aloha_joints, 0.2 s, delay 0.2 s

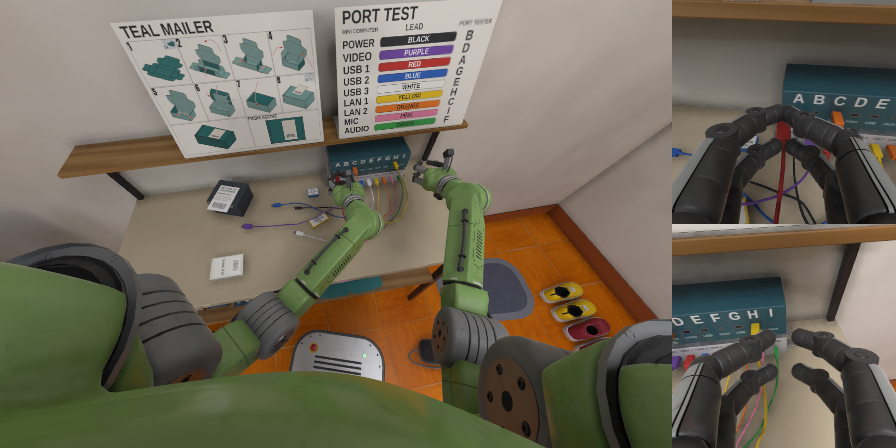R joints 9 -32 96 35 41 -49 71, 678 -209 194, 86 19 -47, 21 -98 0, 13, tips 18 -14 146, 18 15 146, -18 15 146, -18 -14 146. L joints -35 -24 72 52 97 75 -44, 615 67 173, 87 36 -34, 38 -92 -1, 0, tips 18 3 146, 18 -6 147, -18 -9 148, -18 9 148. Torso joints 699. Base. Camera 101 8 731, 52 7 -85, 13 -99 0
[-0.610, -0.425, 1.249, 0.914, 1.690, 1.315, -0.759, 0.00, 0.018, 0.003, 0.146, 0.018, -0.006, 0.147, -0.018, -0.009, 0.148, -0.018, 0.009, 0.148, 0.154, -0.564, 1.677, 0.613, 0.722, -0.857, 1.235, 0.10, 0.018, -0.014, 0.146, 0.018, 0.015, 0.146, -0.018, 0.015, 0.146, -0.018, -0.014, 0.146, 0.699, 0.000, 0.000, 0.000]

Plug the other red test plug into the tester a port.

[-0.574, -0.359, 1.144, 0.864, 1.749, 1.137, -0.670, 0.00, 0.018, -0.026, 0.125, 0.018, 0.038, 0.113, -0.018, 0.037, 0.114, -0.018, -0.037, 0.113, 0.154, -0.566, 1.678, 0.614, 0.723, -0.857, 1.235, 0.10, 0.018, -0.013, 0.147, 0.018, 0.015, 0.146, -0.018, 0.014, 0.146, -0.018, -0.014, 0.147, 0.699, 0.000, 0.000, 0.000]
